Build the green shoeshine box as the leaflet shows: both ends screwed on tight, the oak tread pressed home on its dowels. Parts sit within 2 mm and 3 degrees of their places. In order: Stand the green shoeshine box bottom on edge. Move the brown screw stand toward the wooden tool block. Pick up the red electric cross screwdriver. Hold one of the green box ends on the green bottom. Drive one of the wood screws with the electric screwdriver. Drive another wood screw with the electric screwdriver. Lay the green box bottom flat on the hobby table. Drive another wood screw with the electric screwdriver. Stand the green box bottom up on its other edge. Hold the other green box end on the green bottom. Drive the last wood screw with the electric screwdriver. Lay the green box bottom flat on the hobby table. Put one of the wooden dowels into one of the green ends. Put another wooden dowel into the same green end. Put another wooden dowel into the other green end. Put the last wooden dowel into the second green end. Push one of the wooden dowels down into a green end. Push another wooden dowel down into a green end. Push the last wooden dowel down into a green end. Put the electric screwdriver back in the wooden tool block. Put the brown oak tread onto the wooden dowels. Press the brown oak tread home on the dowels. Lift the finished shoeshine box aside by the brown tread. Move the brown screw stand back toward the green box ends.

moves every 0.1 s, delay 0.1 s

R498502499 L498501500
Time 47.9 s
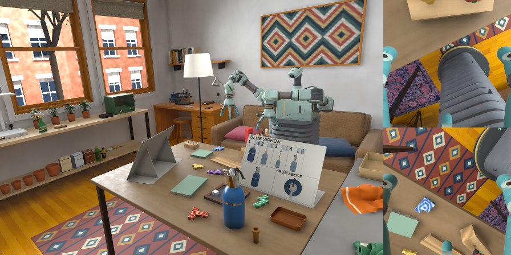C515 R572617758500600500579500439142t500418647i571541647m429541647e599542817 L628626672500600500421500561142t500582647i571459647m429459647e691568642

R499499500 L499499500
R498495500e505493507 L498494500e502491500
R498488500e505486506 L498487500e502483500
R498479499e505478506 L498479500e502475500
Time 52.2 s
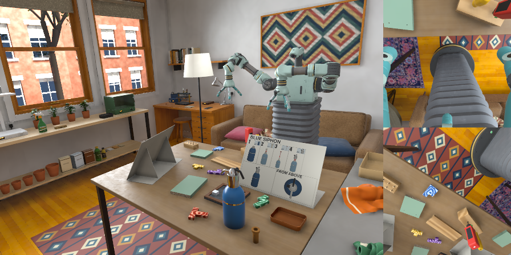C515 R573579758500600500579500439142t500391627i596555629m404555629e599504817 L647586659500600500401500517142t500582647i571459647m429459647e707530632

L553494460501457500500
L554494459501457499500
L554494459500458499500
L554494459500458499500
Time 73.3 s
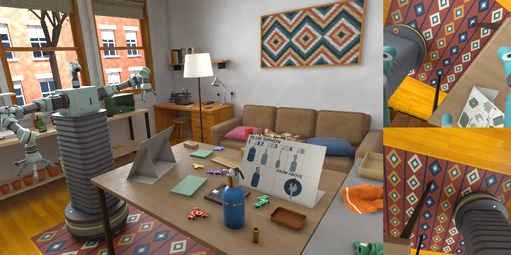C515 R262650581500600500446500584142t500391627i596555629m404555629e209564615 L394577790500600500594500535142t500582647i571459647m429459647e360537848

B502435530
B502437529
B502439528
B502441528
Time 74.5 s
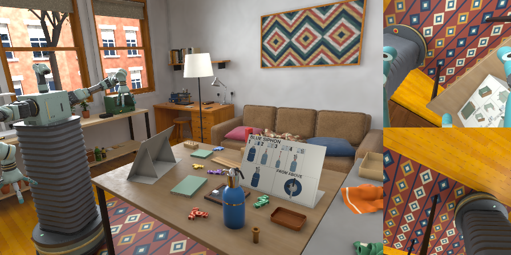C515 R274650523500600500429500570142t500391627i596555629m404555629e214564546 L356577757500600500584500555142t500582647i571459647m429459647e310537807

B500464517
B500467515
B500471513
B501474512
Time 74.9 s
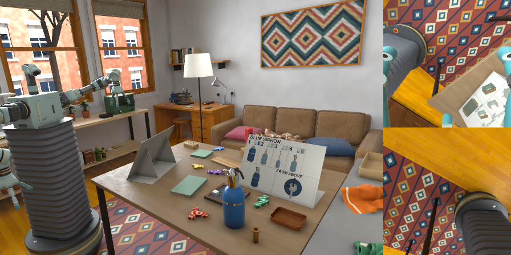C515 R276650511501600500426501567142t500391627i596555629m404555629e218564532 L346576748501600501581499559142t500582647i571459647m429459647e301538797

B501477511
B500480510
B500484508
B500488506
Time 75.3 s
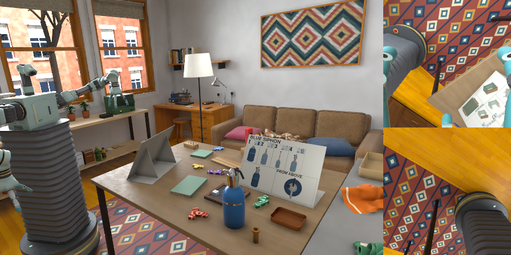C515 R281650505500600500423500564142t500391627i596555629m404555629e221564524 L345577744499600500579500561142t500582647i571459647m429459647e296538791

B500491504
B500494502
B500497501
B500495502
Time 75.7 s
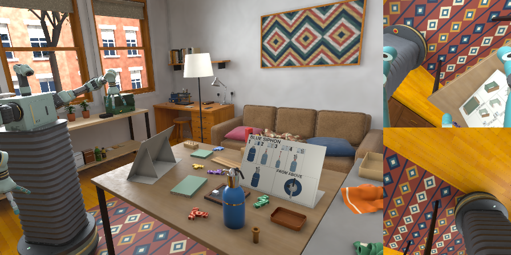C515 R281650502500600500423500564142t500391627i596555629m404555629e221564521 L342577742500600500579500562142t500582647i571459647m429459647e295538789

B501488506
B502479510
B503471514
B504462518
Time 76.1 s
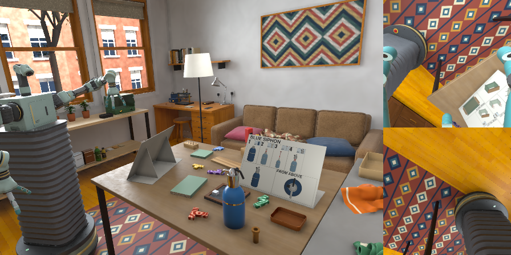C515 R284649498500600499422501562142t500391627i596555629m404555629e224564513 L340577739500600500577500564142t500582647i571459647m429459647e291538783

B506455522
B506449525
B507444527
B507440529
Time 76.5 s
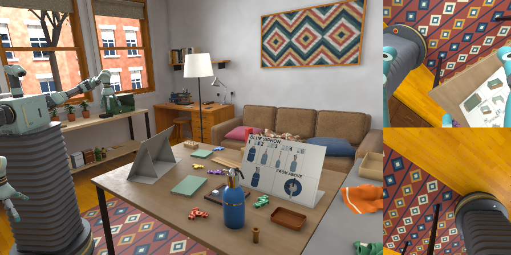C515 R293650482500600500418500557142t500391627i596555629m404555629e233564493 L334577726500600500573500568142t500582647i571459647m429459647e281538767

B509438531
B508436531
B508436531
B507437530
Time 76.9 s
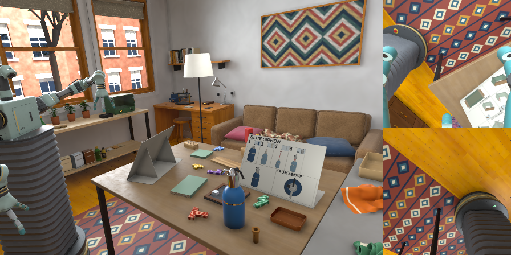C515 R309650463500600500413500549142t500391627i596555629m404555629e246563468 L327577710500600500567500575142t500582647i571459647m429459647e268538746

B507439529
B507442527
B507447525
B506453523
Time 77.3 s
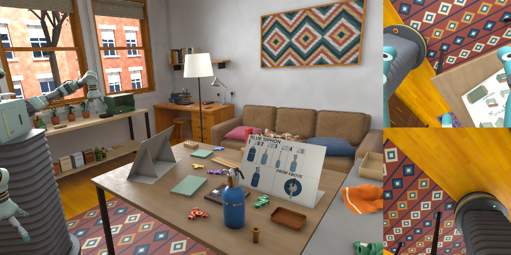C515 R323651446500600500409500542142t500391627i596555629m404555629e261564447 L321577693500600501560500580142t500582647i571459647m429459647e262538725

B505460520
B504468516
B502477511
B501485507
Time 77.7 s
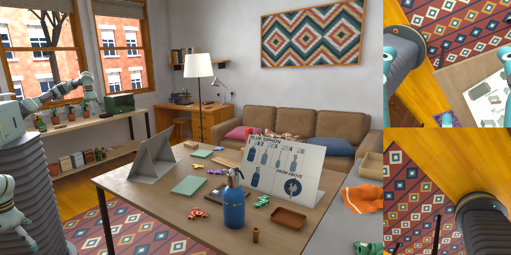C515 R333650436500600500407500537142t500391627i596555629m404555629e270563435 L318577683500600500556500583142t500582647i571459647m429459647e257538713

hold
B501496504
B501494510
B502488518
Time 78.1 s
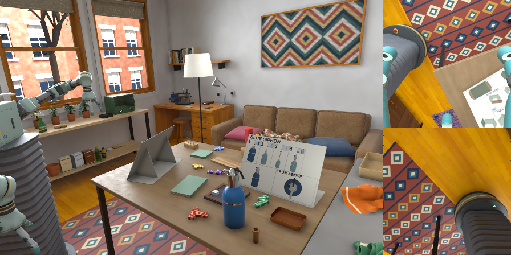C515 R336650435500600500407500536142t500391627i596555629m404555629e273564433 L317577682500600500555500584142t500582647i571459647m429459647e255538711

B502483525
B503477532
B504472540
B505468547
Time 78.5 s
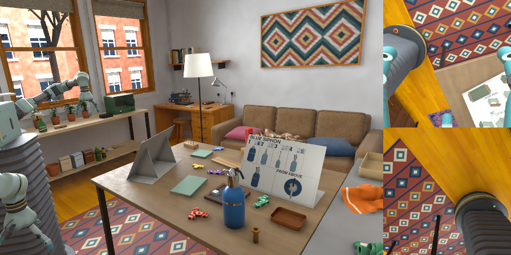C515 R346650436500600500404500529142t500391627i596555629m404555629e283564431 L311577681500600500549500587142t500582647i571459647m429459647e249538706

B506464553
B507460558
B508456564
B510453569
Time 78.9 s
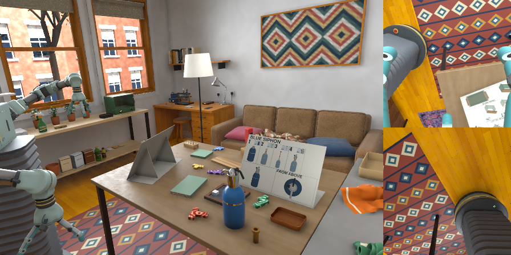C515 R373650443500600500401500512142t500391627i596555629m404555629e316564426 L296578678500600500533500594142t500582647i571459647m429459647e228538690

B511449574
B511447578
B510444581
B510443583
